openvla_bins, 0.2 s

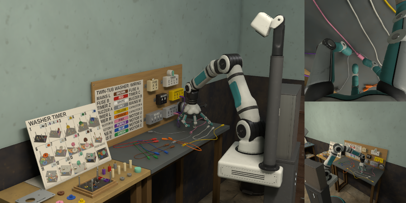R 252 155 2378, 3 96 29, -45 27 -85, 39, tips 0 -28 133, 113 -37 129, 17 22 133, -16 22 133, -113 -37 129. Base. Camera 721, 0 -97 -22

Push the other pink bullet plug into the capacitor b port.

129 132 128 128 143 131 64 128 128 128 128 128 128 128 128 128 128 128 128 128 128 128 128 128 128
